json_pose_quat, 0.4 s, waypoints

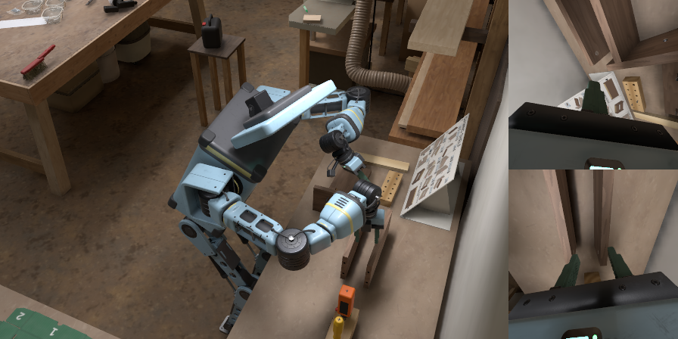R 545 -89 968, 11 -3 -99, 97 21 10, 52. L 481 127 1012, 67 0 -74, -57 64 -51, 0. Base. Camera 720 -1210 2312, -34 65 -68, 91 42 -5
{"right": {"position": [0.545, -0.089, 0.968], "rotation": [0.054, 0.630, 0.775, 0.023], "gripper": 0.052}, "left": {"position": [0.481, 0.127, 1.012], "rotation": [0.329, -0.395, 0.845, -0.151], "gripper": 0.000}, "base": [0.000, 0.000, 0.000]}

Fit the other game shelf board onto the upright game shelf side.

{"right": {"position": [0.569, -0.033, 0.974], "rotation": [-0.003, 0.711, 0.703, 0.000]}, "left": {"rotation": [0.327, -0.396, 0.845, -0.151]}}
